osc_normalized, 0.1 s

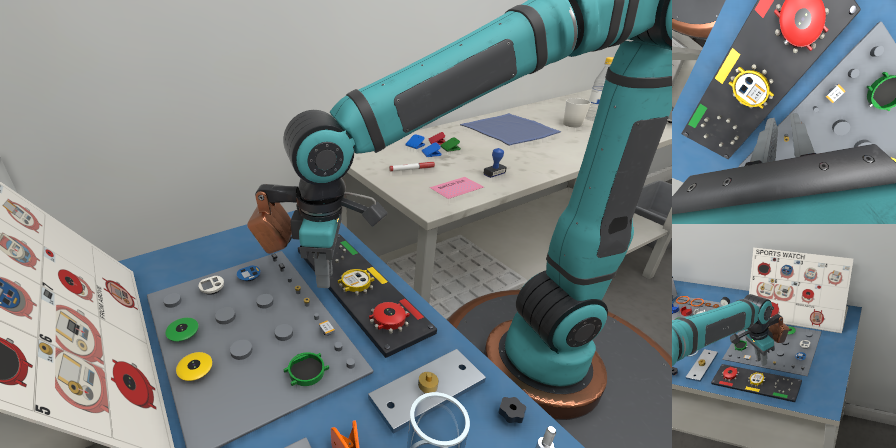R 574 -17 856, 0 -1 -100, 42 91 -1, 20. Camera 707 527 1302, -23 -82 -53, -96 29 -3

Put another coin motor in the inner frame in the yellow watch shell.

[0.033, 0.008, -0.009, 0.001, 0.000, 0.100, 0.64]
